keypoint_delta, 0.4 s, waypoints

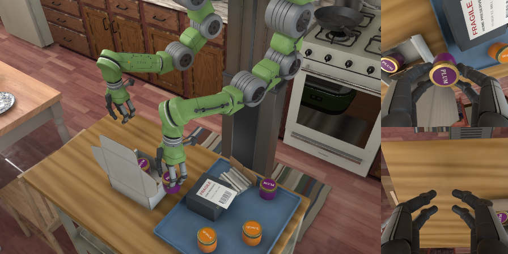R -313 880 1064, 0 100 0, 80 0 -60, 30, tips 18 -23 146, 18 23 146, -18 23 147, -18 -23 147. L -104 861 723, -13 99 -10, 51 -2 -86, 45, tips 19 30 146, 18 -30 146, -18 -27 146, -18 28 146. Base. Camera 1004, -3 67 75, 100 4 0

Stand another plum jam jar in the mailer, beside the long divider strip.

R500500500496500502503500497t500500500i500501500m500500500r500500500 L431495542516499510509501466t500484495i500524493m500520494r500479493 B500500500
